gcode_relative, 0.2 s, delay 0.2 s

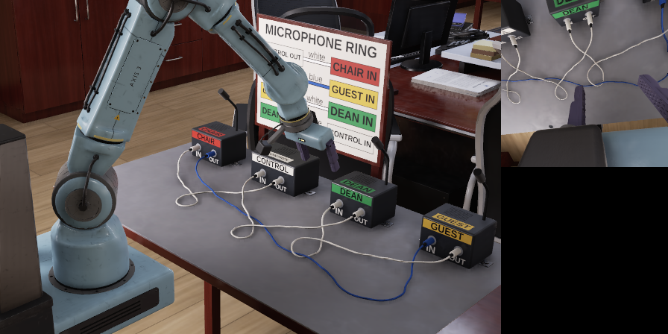R 516 -158 219, 40 0 -92, -1 -100 0, 71. Base. Camera -639 -1116 814, 66 64 -39, 70 -71 1

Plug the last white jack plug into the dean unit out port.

G91 G1 X-3.5 Y1.1 Z2.6 A0.0 B0.0 C0.0 S72.0
